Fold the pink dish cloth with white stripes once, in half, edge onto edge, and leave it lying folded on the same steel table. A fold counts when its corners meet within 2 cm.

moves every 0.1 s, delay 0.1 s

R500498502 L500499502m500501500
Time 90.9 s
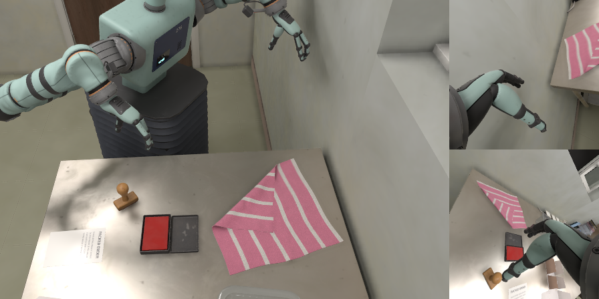C545 R445674437500600500585500447081t513490603i518589604m503590605e361665460 L543661509500600500415500553080t513510603i518411604m503410605e549643588

R506499500500501500500t500506501i500494501m500494500 L500500497500503500500t500494501i500506501m500506500
R515501497500503500500t500511501i500489501m500488500 L500503490500507500500t500489501i500511501m500512500
R527503493500505500500t500512501i500488501m500488500 L500507481499509500500t500488501i500512501m500512500
R539505490500505500500t500512500i500489500m500488500 L501511473499510500500t500488500i500511500m500512500
R545506489500505500500t500511500i500489500m500488500 L501513469500510500500t500489500i500511500m500512500
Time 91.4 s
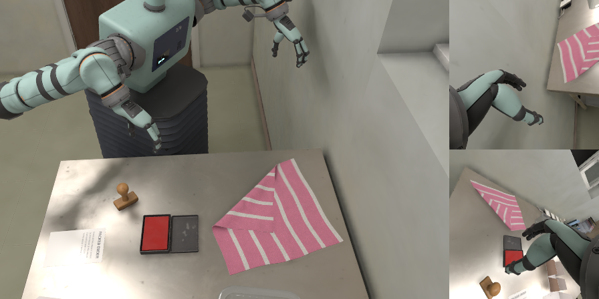C545 R454675434499600501582501443064t513501605i518577606m503578605e366661457 L543664503500600500422500562063t513499605i518423606m504423605e549647584

R545506489499505500500t500512500i500490500m500488500 L501514468499510499500t500488500i500510500m500512500
R545506489499505499500t500512500i500489500m500488500 L500514468499510499500t500488500i500511500m500512500
R545507490499505499500t500511500i500488500m500488500 L500514469499510499500t500489500i500511500
R545507489499505499500t500510500m500492500 L500515469499510500500t500495500i500506500m500505500
R545507489499505499500t500503500i500493500m500495500 L500516470499510500500t500497500i500504500m500504500
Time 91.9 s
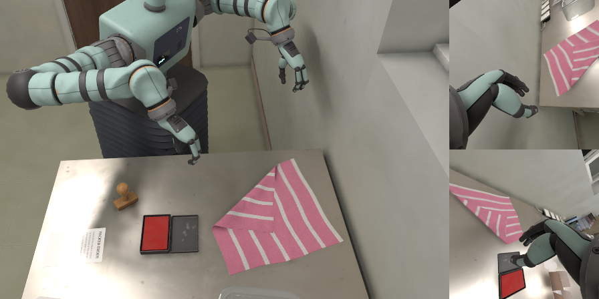C545 R479680427499600501576502435028t513518605i518559606m503559606e386646449 L544672484500600500435500576029t513482605i518440606m504439605e544658570

R545508489500505499500t500504500m500496500 L500517470498510499500t500496499i500505499
R545509489500505499500t500505499i500495499m500498499e550488499 L500517470498510499500t501487496i500510497m500505498
R545509489499505499500t501515496i500490497m500495498 L500518471499510499500t500497499i500502499m500501499
R545511489499505499500t500502499i500499499m500499499 L500520473499510499500t500503501i500496501m500499500
R541511490499505499500t500497501i500504501m500501501 L500520476499510500500m500498501
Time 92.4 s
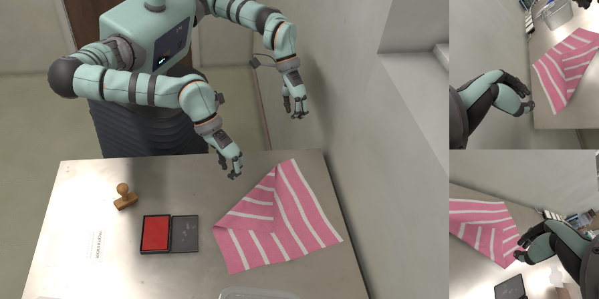C545 R504686419498600502570502428008t513530603i518549604m503553604e412637448 L544683466500600500451500587016t513474603i518447604m504444604e535664558

R536512492499505499500 L500519480499510500500
R527510494499505499500t500497501m500501501 L500515487498510499500
R518507497499505499500e526513501 L499510493498510499500
R509503499e515515497 L499505497499507500500
R502500500500502500500e506509499 L499501500
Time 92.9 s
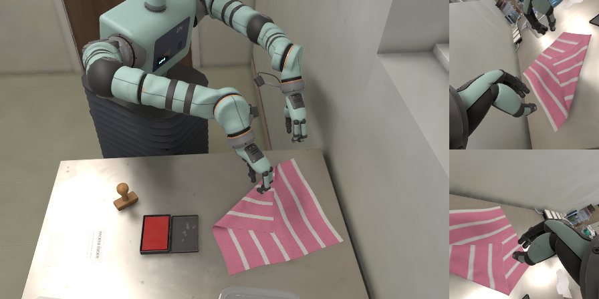C545 R520692415499600501563502422017t513525604i518554606m503554605e432639451 L545692457500600499468502595024t513479605i518443605m504442605e527666552

hold
R500498502
hold
hold
hold
R498497503 L498498504
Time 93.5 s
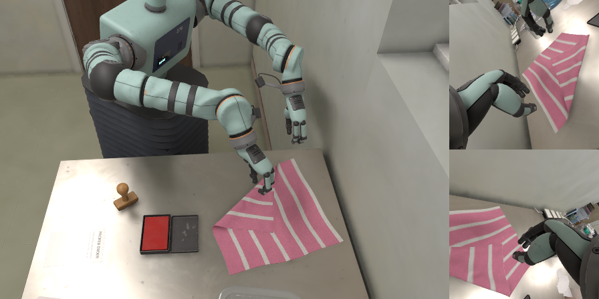C545 R520692415499600501562502422017t513524604i518554606m503554605e433641451 L545692457500600498469502595024t513479605i518443605m504442605e527667551

L498497505
R499497502
hold
hold
R499498502
R500501502 L499501502
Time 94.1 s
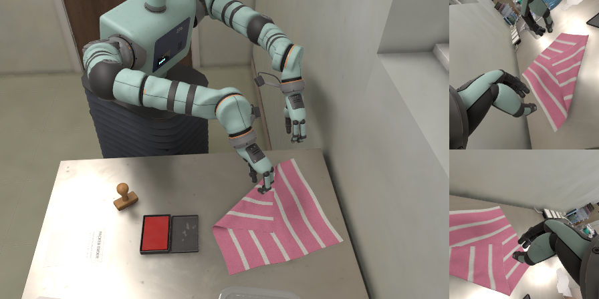C545 R520692415499600501562502422017t513524604i518554606m503554605e433641451 L545692458500600498469502595024t513479605i518443605m504442605e528667552

R500509501e506503502 L500509502500501500500e500516496
R501518501e508507502 L500519502e504531494
R502525501500499501500e509510502 L501526501500500501500e507538494
R501525500e508511502 L501526501e508537495
R500520501500500500500e506513500 L500521502e508533495
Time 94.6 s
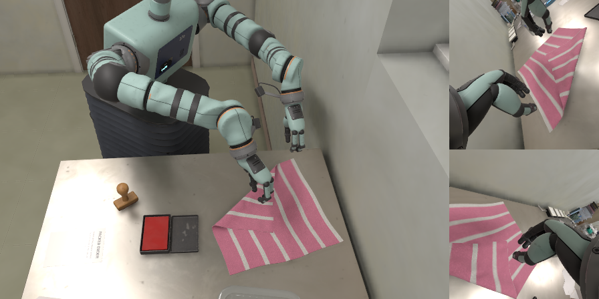C545 R521704415498600502563503422017t513524604i518554606m503554605e436644451 L545704457499600499469501595024t513479605i518443605m504442605e531683550

R498515502e504514499 L499516502500500500500e508528495
R498515503e504515499 L498515502e508528494
R499515502e504517498 L498515503e508530494
R499514502e504516499 L499514503e508529494
R498511502e502515500 L499511502500500499500e508527493
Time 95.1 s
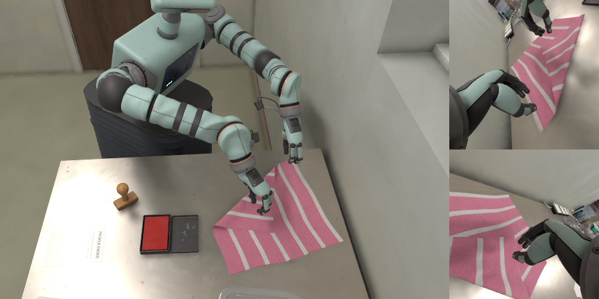C545 R521713415498600502562502422017t513524604i518554606m503554605e436650450 L545713458499600499469501595024t513479605i518443605m504442605e535697549

R497504503500500499500e500514500 L497504503e507522492
R497496503e501505502 L497497503499500499500e503511495
R498493503499500500500
L498496503
hold
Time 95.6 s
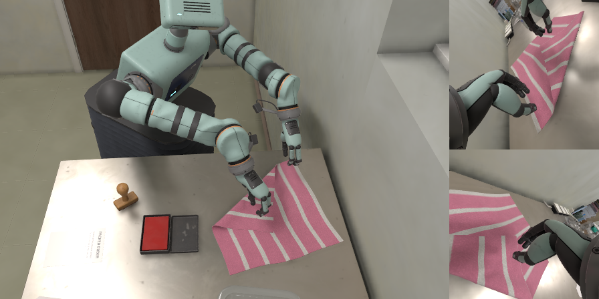C545 R520714416499600501563501422017t513524604i518554606m503554605e434654451 L544714458501600498469502595024t513479605i518443605m504442605e538706546

hold
R513504488e518512496 L504505491
R523507478499500499500e529520494 L506508482
R522514479e527525492 L506513484501499500500
R516517485499501499500e520526491 L504516492
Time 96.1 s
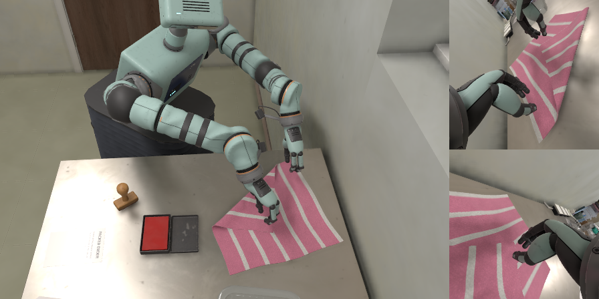C545 R527717409499600501562501422017t513524604i518554606m503554605e440658450 L546718453500600499469501595024t513479605i518443605m504442605e535704544

R507514492e512521492 L501513498
R502510499499500499500 L499509501
R499506502 L499506502
R499504502 L499505502
hold
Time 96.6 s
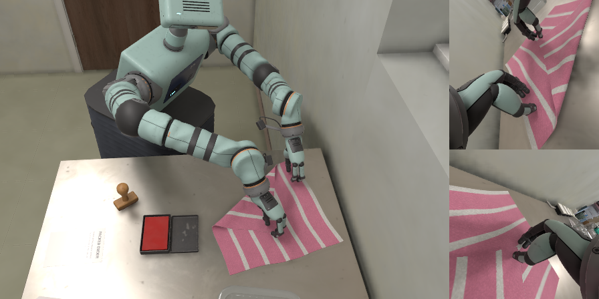C545 R530724406500600500562500422017t513524604i518554606m503554605e444665446 L547724451500600499468501595024t513479605i518443605m504442605e534705543

hold
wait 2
R499500502 L499500502
R499501502 L499502502
L500503503
L500502503
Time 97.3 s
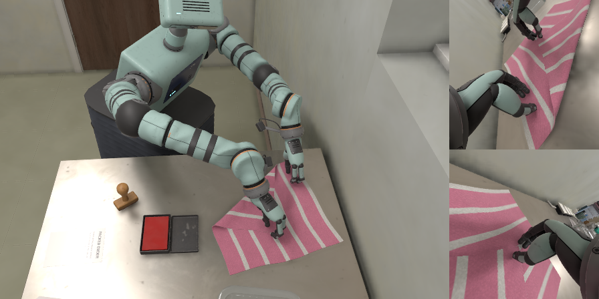C545 R530725406500600500562500422017t513524604i518554606m503554605e444666446 L547726451500600499468501595024t513479605i518443605m504442605e534706543

R500499501
hold
Lt499501500
hold
R499499502
R499500502
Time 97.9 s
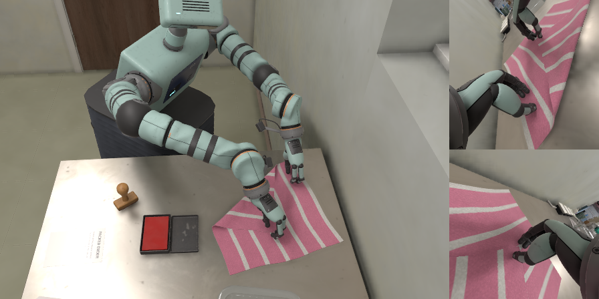C545 R530725406500600500562500422017t513524604i518554606m503554605e445666446 L547726451500600499469501595023t513479604i518442605m504442605e534706543

R499501501
R499502501
R500503501
Lt499501501
L500501501
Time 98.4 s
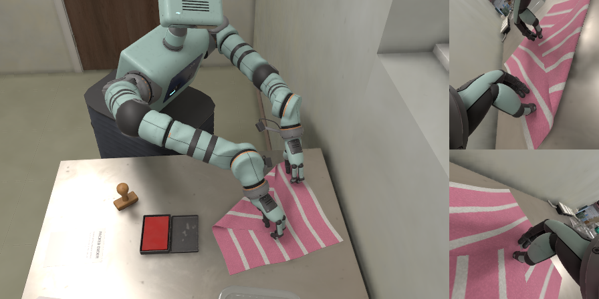C545 R530726406500600500562500422017t513525604i518554606m503554605e445666446 L547726451501600499468501595023t513479604i518442605m504442605e534706543

hold
Lt500502500
Rt500502501i500496500m500497500
Rt500504501i500494500m500495500
R499502501t500505500i500494500m500495500
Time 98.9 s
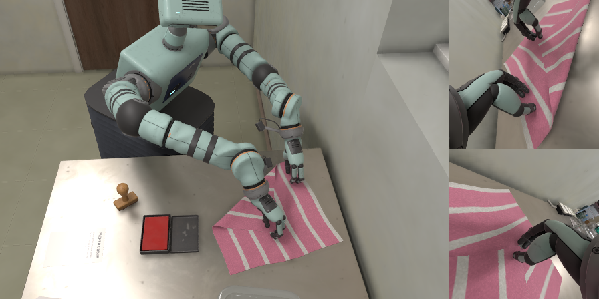C545 R530726406500600500562500422015t512525605i518552606m503553605e445666446 L547726451500600499468501595023t512478604i518442605m504442605e534706543

Rt501507500i500494500m500494500
R500502500t501507500i500494500m500494500
Ri500493500m500494500
Rt500506499i500493498m500494499 Lt500502501
Rt500507499i500493498m500494499
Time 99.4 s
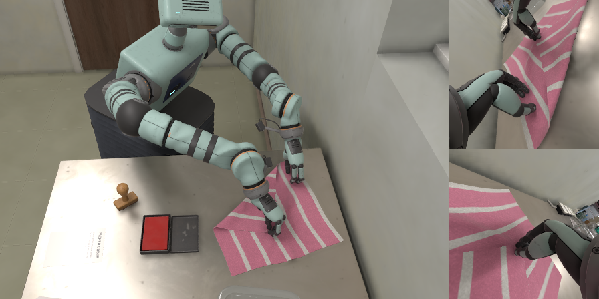C545 R530726406500600500562500422000t512533605i518544606m503544606e445666446 L547726451500600499469501595023t512479604i518443605m504442605e534706543

Ri500498499
Rt501510497i499495498m500497498
R499502500t502518493i498490495m501494497 Lt500503500
Rt504523490i498486493m501492496
hold
Ri497489495
Rt504521491
R499502501i498488494
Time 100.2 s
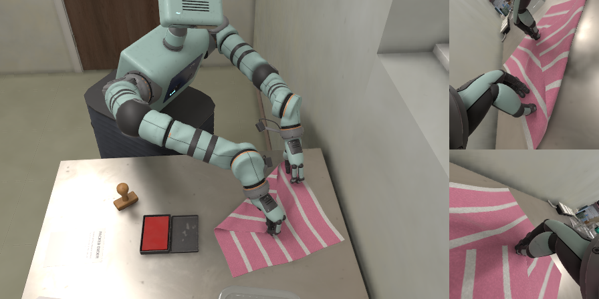C545 R530726406500600500562500422000t511536605i518537604m504542606e445666446 L547726451500600499469501595024t512479604i518442605m504442605e534706543

hold
hold
R499503500 Lt501502500
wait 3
R499498501
R499493502
R498487503 Lt500501501
R497483505 Lt500500501i500499500
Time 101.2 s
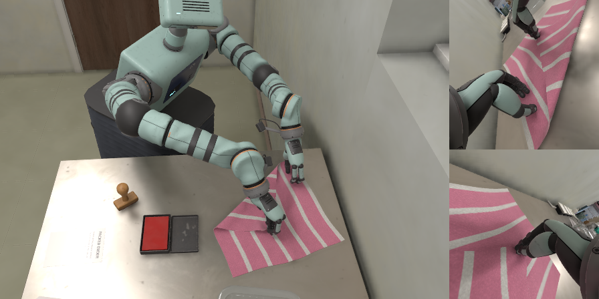C545 R529724406500600500562500421000t511536605i518537604m504542606e444666446 L547726451500600499469501595025t513481604i518443605m504443605e534706543

R495483506
R495485506 Lt500499500
R497491505
R499496503
hold
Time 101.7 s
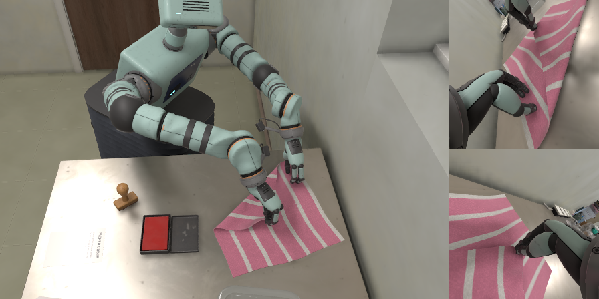C545 R528718408500600500562499422000t511536605i518537604m504542606e441663447 L547726451500600499469501595024t513480605i518442605m504443605e534706543

hold
hold
Lt500499500
R500500501
hold
R500499501
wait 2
R493488506500498501500 L500502502t500501500i500498500m500498500
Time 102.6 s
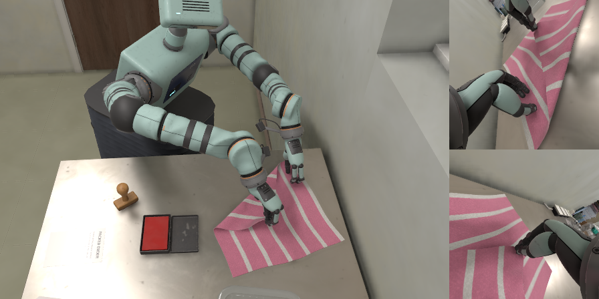C545 R528718408500600500562500421000t511536605i518537604m504542606e441663447 L547726451500600499469501595024t513480605i518442605m504443605e534706543

R487477511500497502500
R481472515500496502500e482495498
R478472520500495503500e478496497 L499502502t500502500
R474476524501495504500e476497498 L496502505500498500500
R471481527501495504500 L493502509500496500500i500499500
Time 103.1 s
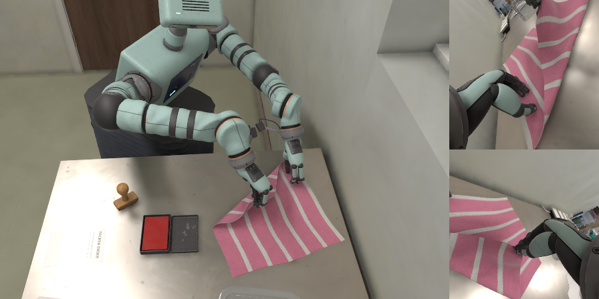C545 R519706416497600499567502426000t511536605i518537604m504542606e432660446 L547726451500600499468501595026t513480604i518441605m504441605e534706543

R470487527501495504500 L491502512500495500500t500503500i500499500
R469490527501494504500 L489502513500495500500
R467495526501494504500 L488502514500494500500t500504500e506509508
R465500525501495504500 L487501514500493500500e509504509
R464504523501495504500 L486501515500493501500t500504501e510501509
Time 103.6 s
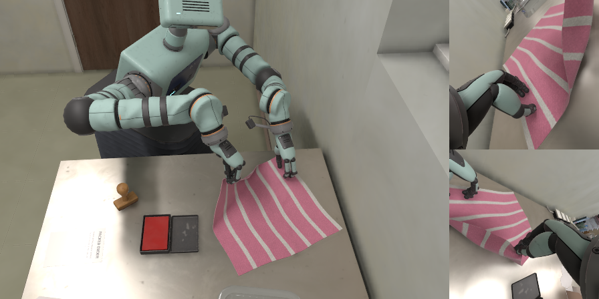C545 R501702430491600500574507434000t511536605i518537604m504542606e415662444 L541726457501600499459502591026t512480604i518440605m504441605e537712546

R464508521501495504500 L485501516500493501500e510499508
R465512519501495504500 L485501515501492500500t501499500i500501500m500501500e509496507
R466517517501495505500 L485501515501492500500t501493499i500505499m500503499e508493506
R467521514501495505500 L485501514500493501500t501490498i500508498m500504499e508492506
R469524512501495504500 L486501514500493501500t501494499i500505499e507490505
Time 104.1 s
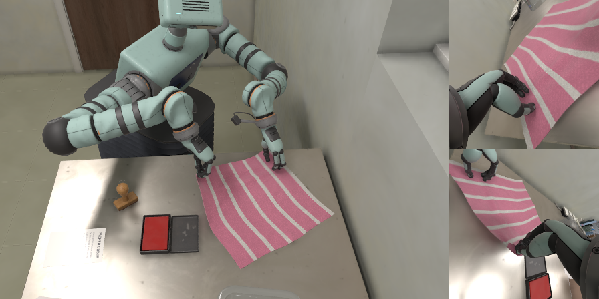C545 R482709440485599499580512441000t511536605i518537604m504542606e399676441 L533726464501600498446502584020t513476603i518443605m504443604e542710550

R475526509501495504500 L487500513501494500500t500499500m500501500e504493502
R480525506501496503500 L489500510501495500500t500503501i500499501m500500501
R487520504501497503500 L493500507500496501500t500504501
R493514503 L496500505i500499501
R497506502500499501500 L499501503501499500500t499503501
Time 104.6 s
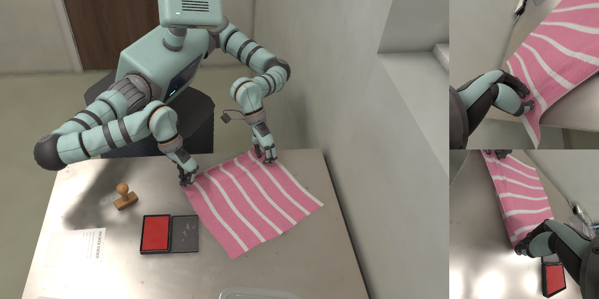C545 R471722443480598499584517448000t511536605i518537604m504542606e389691441 L527726469501600498439502579015t514473603i518446605m504445604e544707552

L500501502
L500501502t499502501i500499500
Lt499502501
Rt504520491i498490495m500493496
Rt503512495i499497498m500499498 Lt499503501
R499499501t502495499i501511502m500510499
R498499502500500501500t502483500i500521501m501516499
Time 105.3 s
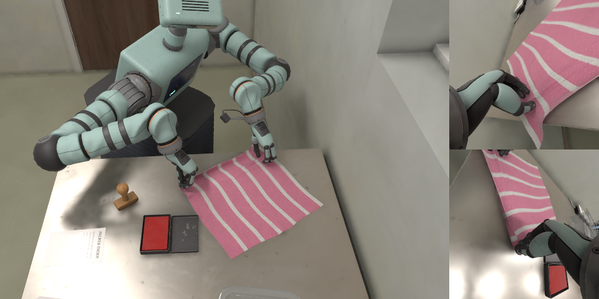C545 R471723443479598499584517448000t511537604i518538604m503543606e389692442 L527726469501600499438501579017t514474604i518445605m504445605e544707552

R496498504501501502500t503481501i501519501m500516501
R493498506502501504500i499514500
R490498508503502505500t500494500m500505500
R488497510504502506500
R486497511504502506500
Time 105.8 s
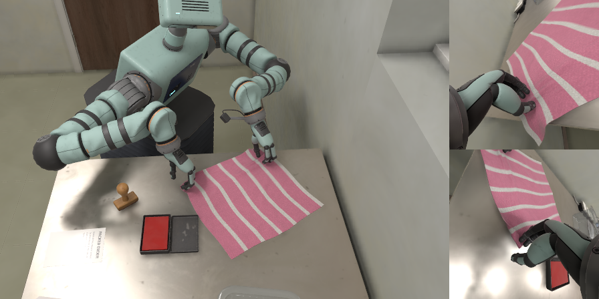C545 R468723445474597502582523447029t513519605i518560605m503560606e388691442 L527726469501600499438501579017t514474604i518445605m504445605e544706552

R486497511504502506500
R488495509504502506500
R492486507503501505500
R497479504
R499485502
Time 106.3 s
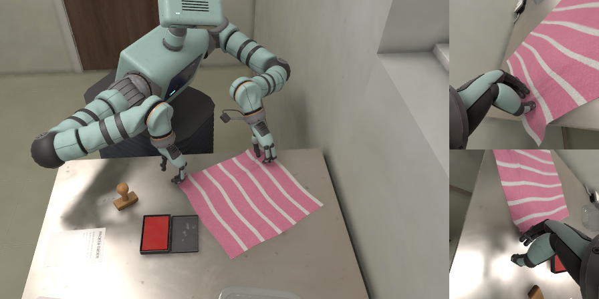C545 R461719450464593510577535447030t513518605i517561605m503561605e388688442 L527726469501600499438501579017t514474604i518445605m504445605e544706552

hold
hold
R500498501
R501498501501501500500
R508499499503502499500
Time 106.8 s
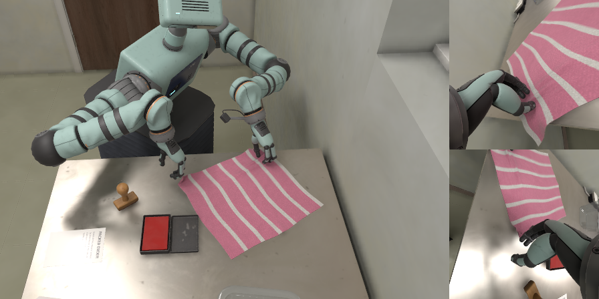C545 R461717450464593510577536447030t513518605i517561605m503561605e389688442 L527726469501600499438501579017t514475604i518445605m504445605e544706552

R516501497505502498500
R520505494507502497500
R518508493507502497500
R510510496
R501510500
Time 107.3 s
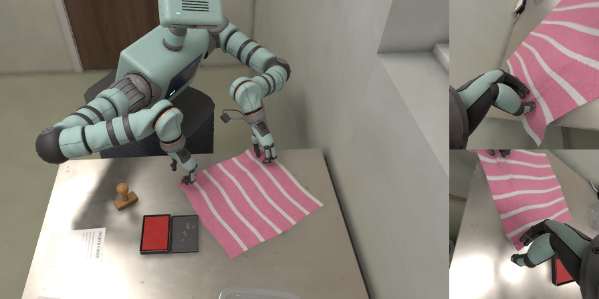C545 R469720447468592521576539448030t513518605i517561605m503561605e393684441 L527726469501600499438501579017t514475604i518445605m504445605e544706552

R493506505500500499500
R488502508
R487500509
R488499508
R492500505
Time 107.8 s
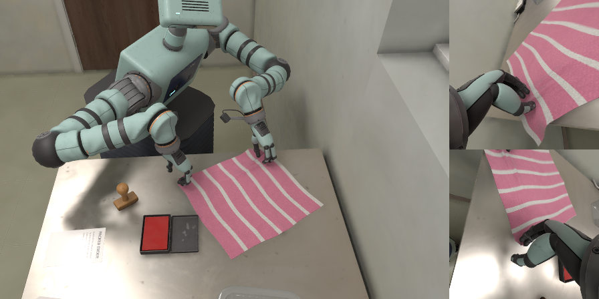C545 R465723450469593522577538448030t513518605i517561605m503561605e389689442 L527726469501600499438501579017t514475604i518445605m504445605e544706552

R496501503
R495501502
R493499502
R493499501
R494498501i501500500
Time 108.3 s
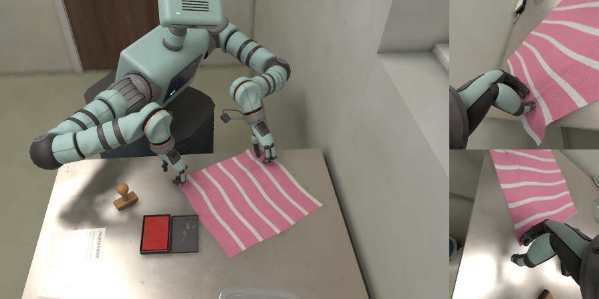C545 R461724451469592522577538448030t513518605i517561605m503561605e386692443 L527726469501600499438501579017t514475604i518445605m504445605e544706552

R496493501
R498488502
R497482502
R495480501
R496486501
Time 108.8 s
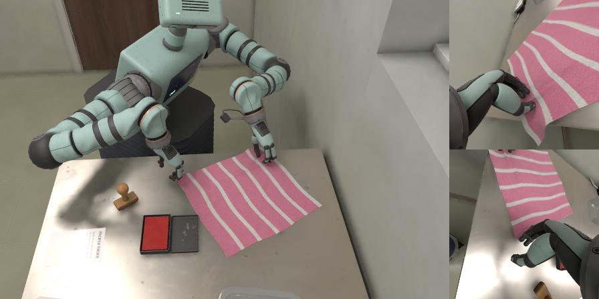C545 R459719451469592522577538448030t513518605i518560605m503561605e385692444 L527726469501600499438501579017t514475604i518445605m504445605e544706552

hold
hold
hold
R504498497499501499500 L500496501500501500500
R509498492498502498500 L501491501500502500500t499505501i500497501m500498501
R515498486498503498500 L502484500t499505500i500496500m500495500
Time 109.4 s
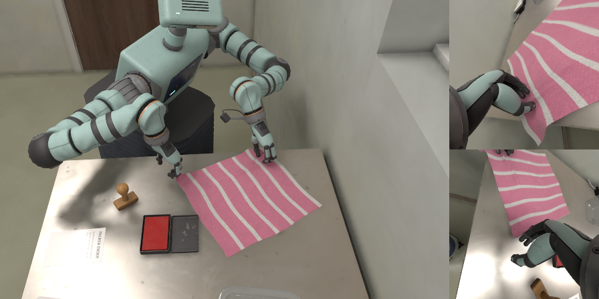C545 R459717450469593521576537447030t513518605i518560605m503561605e385691444 L527726469500600500439501579018t513476604i518445605m504445605e544706552

R519497482497504498500 L503478498499502500500t500505500i500496500m500495500
R520497481496504497500 L505478496t500503500i500497500
R520497481496505496500 L508481494500502500500
R520497481495506495500 L510485490500502499500
R520498481494507494500 L512490488499502499500
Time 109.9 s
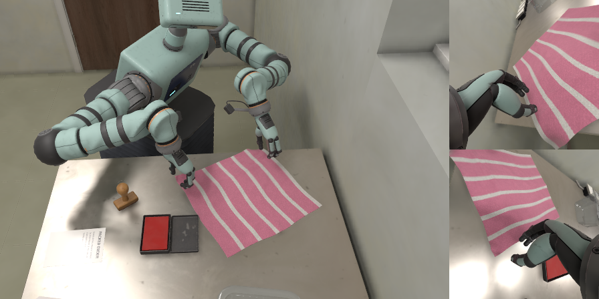C545 R470716440475595519574532440030t513518605i518560605m503561605e391686442 L530716467500600499441501581029t513482605i518440605m504439605e543700550

R520498482493508493500 L514496487499502500500
R520497482492509493500 L515501486
R518497484491511492500 L513503488499502500500
R515498487491512491500 L510504490499502499500
R510498491491512491500 L507503494499502499500
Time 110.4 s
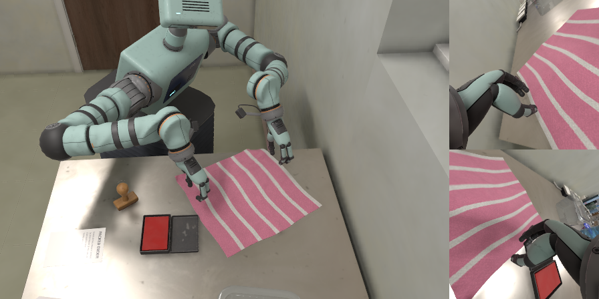C545 R481716429489599509565515426030t513518605i518560605m503561605e397680441 L538715458500600499445501583029t513482605i518439605m504439605e540698547

R506498495491511491500 L504501497
R502498499494507494500 L501500499
L500499501
hold
hold
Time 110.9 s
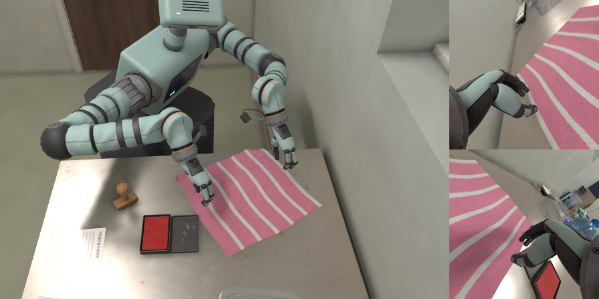C545 R485716426501600498554498416030t513518605i518560605m503561605e397680441 L540717456501600498446502584029t513482605i518439605m504439605e539698546

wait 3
L499498501
hold
L500498501500501500500
hold
L499499502500500500500
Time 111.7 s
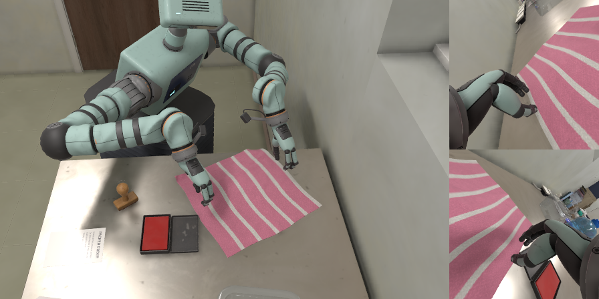C545 R485716426501600498554498416030t513518605i518560605m503561605e397680441 L540716456501600498447502585029t513482605i518439605m504439605e538698546

R501505499 L498505503499500502500
R504517495500501500500 L496515505497500505500
R504521495 L497519505497500505500
R502515498 L499515503498500503500
R499509500 L500509502
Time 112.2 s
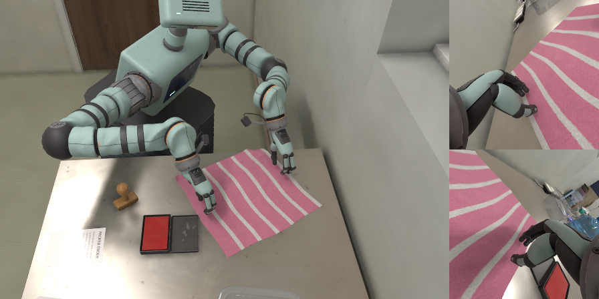C545 R487723423501600499553499415030t513518605i518560605m503561605e398679441 L539723456495600495447502585029t513482605i518439605m504439605e541704548

R499505502 L499505502
R499502502 L499503502
hold
hold
hold
R500500501 L500500501
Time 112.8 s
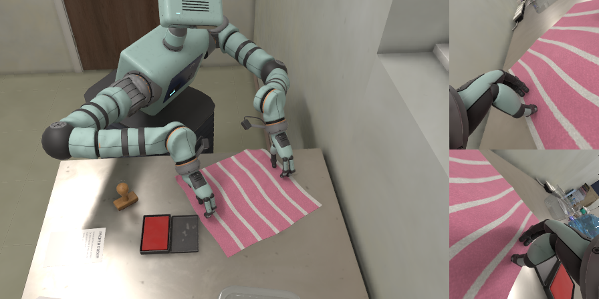C545 R486726423501600499553498415030t513518604i518560605m503561605e398679441 L539726457495600495447502584029t513481604i518439605m504439605e541706549

R500501501 L500501501
R499501501 Lt500501500m500500501
L500502501
Rt500499500 Lt499501500
Lt499501500
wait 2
Rt500503500i499496500m500495500 Lt500496500i500504500m500505500
hold
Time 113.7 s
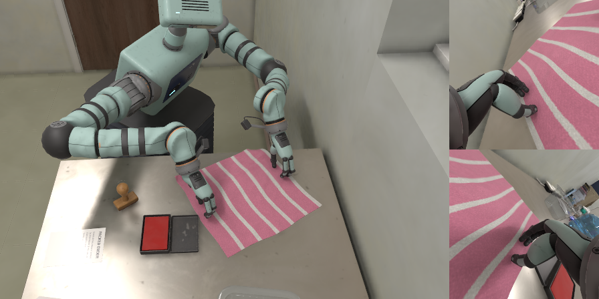C545 R486726424501600499553499415030t512519604i518560605m503561605e398679441 L539726457495600494447502584029t513482604i518439605m504440605e541706549

R500501501t500504500i500496500m500495500 Lt500496500i500505500m500504500
Ri500496500m500495500 Lt500496500i500505500m500504500
Rt501503500i500496500m500495500 L500501501t500496500i500505500m500504500
R499501500t501503500i500496500m500495500 Li500505500m500504500
Rt501503500i500495500m500495500 Lt500496500i500505500m500504501
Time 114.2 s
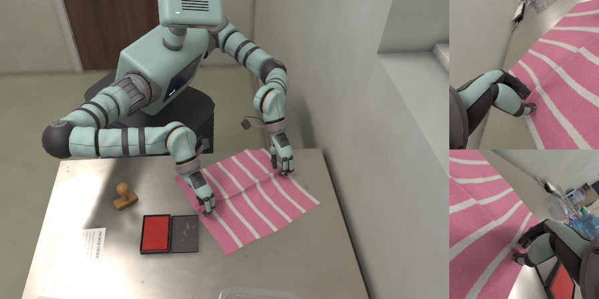C545 R486726424501600499553499415020t512522604i518554605m503553605e398679441 L539726457495600495447502585017t513477604i518447605m504447605e541706549

Rt500503500i500495500m500495500 Li500505500m500504501
Rt500503500i500495500m500495500 Lt499496500i500505500m500504501
Rt500503500i500495500m500495500 Lt499496500i500505500m500504500
Rt500503500i500495500m500495500 Lt500496500i500505500m500504500
Rt500503500i500495500m500495500 Lt500496500i500506499m500504500
